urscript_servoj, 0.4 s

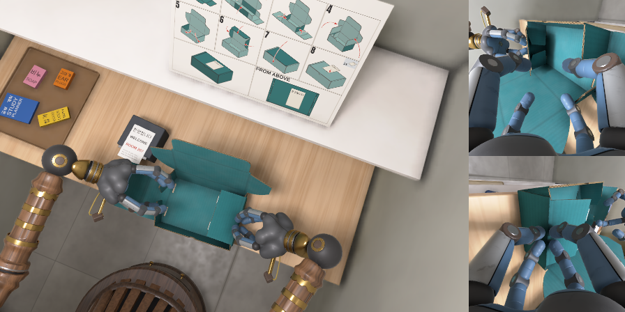R joints 48 19 -34 74 56 -102 -61, 605 -269 90, -2 72 -69, 65 53 54, 17, tips 0 -18 179, 19 0 179, 0 18 179, -18 0 179. L joints -19 7 19 86 58 -89 -41, 600 -19 138, 5 -86 -50, -73 32 -61, 75, tips 0 48 179, 48 0 179, 0 -47 179, -52 0 179. Torso joints 565. Base. Camera 573 -262 1134, 21 8 -97, 35 -94 0
servoj([0.8422, 0.3273, -0.6021, 1.2882, 0.9703, -1.7782, -1.0597]) # right
rq_move(233) # right
set_thumb([0.000, -0.018, 0.179]) # right
set_index([0.019, 0.000, 0.179]) # right
set_middle([0.000, 0.018, 0.179]) # right
set_ring([-0.018, 0.000, 0.179]) # right
servoj([-0.3277, 0.1188, 0.3327, 1.5056, 1.0050, -1.5501, -0.7211]) # left
rq_move(157) # left
set_thumb([0.000, 0.048, 0.179]) # left
set_index([0.048, 0.000, 0.179]) # left
set_middle([0.000, -0.047, 0.179]) # left
set_ring([-0.052, 0.000, 0.179]) # left
set_torso([0.565])
set_base([0.000, 0.000, 0.0000])

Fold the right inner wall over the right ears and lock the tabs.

servoj([0.8442, 0.3124, -0.6107, 1.2927, 0.9387, -1.7538, -1.0738]) # right
set_index([0.009, -0.027, 0.172]) # right
servoj([-0.3304, 0.1214, 0.3303, 1.4948, 1.0050, -1.5423, -0.7247]) # left
set_ring([-0.049, 0.000, 0.179]) # left
set_torso([0.563])
set_base([0.000, 0.000, -0.0003])
